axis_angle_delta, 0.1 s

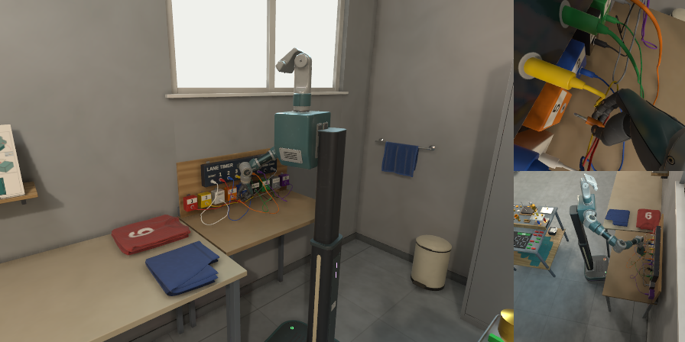R 595 -214 882, 44 36 -82, -25 -83 -50, 9, tips 14 34 124, 24 57 126, 6 59 125, -10 43 56, -22 42 51. Base. Camera -601 1145 1556, 59 -76 -26, -79 -61 0

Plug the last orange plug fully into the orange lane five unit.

position: 0.0 -0.1 -1.0; rotation: -0.41 -0.88 -0.24 0.7; gripper: 0.0; thumb: 0.3 2.0 -0.7; index: -0.2 -1.1 -0.4; middle: 0.0 -0.8 -0.4; ring: 0.0 -0.1 0.0; little: 0.0 0.0 0.1
